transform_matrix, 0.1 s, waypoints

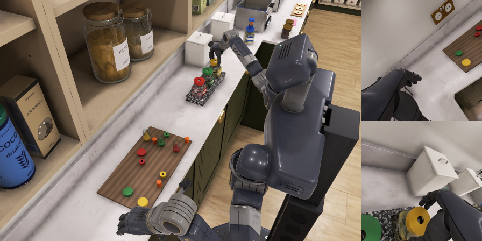R 515 -682 130, -1 0 -100, 74 -67 -1, 68, tips 15 5 124, 24 88 126, 6 88 126, -10 41 63, -22 40 57. L 298 456 260, 0 0 -100, -100 0 0, 96, tips 15 12 123, 21 -106 124, 4 -106 125, -13 -107 122, -28 -104 102. Base. Camera 37 760 1047, 32 -66 -68, -90 -44 0
right matrix: 0.672 0.741 -0.007 0.515 0.741 -0.672 0.004 -0.682 -0.002 -0.008 -1.000 0.130; gripper: 0.068; thumb: 0.015 0.005 0.124; index: 0.024 0.088 0.126; middle: 0.006 0.088 0.126; ring: -0.010 0.041 0.063; little: -0.022 0.040 0.057
left matrix: 0.000 -1.000 -0.003 0.298 -1.000 0.000 0.000 0.456 0.000 0.003 -1.000 0.260; gripper: 0.096; thumb: 0.015 0.012 0.123; index: 0.021 -0.106 0.124; middle: 0.004 -0.106 0.125; ring: -0.013 -0.107 0.122; little: -0.028 -0.104 0.102
base: 0.000 0.000 0.000

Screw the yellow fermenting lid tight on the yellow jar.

right matrix: 0.333 0.943 -0.006 0.515 0.943 -0.333 -0.002 -0.682 -0.004 -0.005 -1.000 0.131; thumb: 0.015 0.006 0.124; index: 0.024 0.089 0.126; ring: -0.010 0.041 0.064; little: -0.022 0.040 0.059
left matrix: 0.000 -1.000 -0.002 0.299 -1.000 0.000 0.000 0.457 0.000 0.002 -1.000 0.259
base: 0.001 0.000 0.000
